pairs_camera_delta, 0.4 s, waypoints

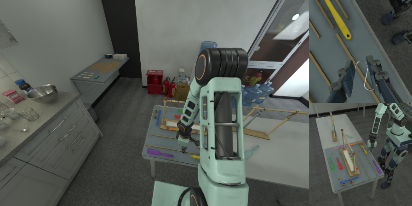R 211 325 727, 17 76 63, -44 63 -64, 27. Base. Camera 1599, 0 -74 -67

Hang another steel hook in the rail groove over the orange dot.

position x=-41 y=-158 z=-4 rotation rx=-5.8 ry=+12.3 rz=-18.3 grip=-2 | base forward=+0 left=+0 turn_left=+0.0
